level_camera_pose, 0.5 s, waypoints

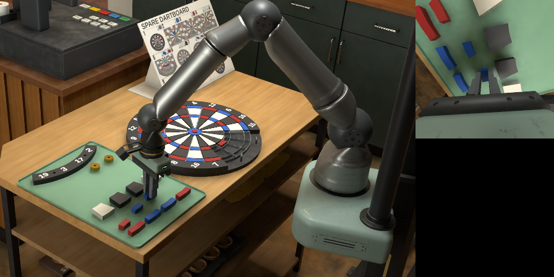R -86 999 1422, 0 100 0, -64 0 77, 15. Base. Camera 1029, 3 50 86, 100 -7 0
R479750605500600500436500577015 B500500500

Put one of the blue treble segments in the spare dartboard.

R486738616500600500436500577000
